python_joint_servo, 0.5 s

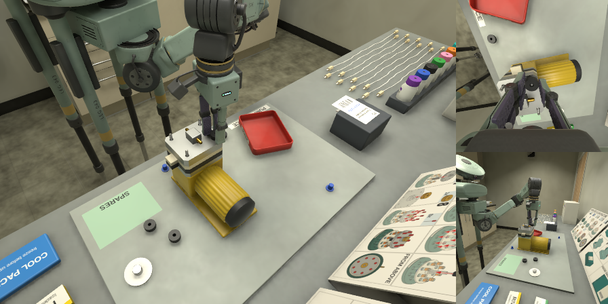R joints -39 119 65 99 56 106 45, 621 -143 182, 0 0 -100, 90 -44 0, 25. Torso joints 599. Base. Camera 879 -473 574, -38 56 -74, 81 58 2
arm.servo_j([-0.688, 2.084, 1.142, 1.725, 0.970, 1.855, 0.785])
arm.gripper.move(0.025)
torso.move(0.599)
base.move(0.000, 0.000, 0.000)

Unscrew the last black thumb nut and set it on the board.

arm.servo_j([-0.618, 1.966, 1.059, 1.723, 1.058, 1.971, 1.796])
arm.gripper.move(0.030)
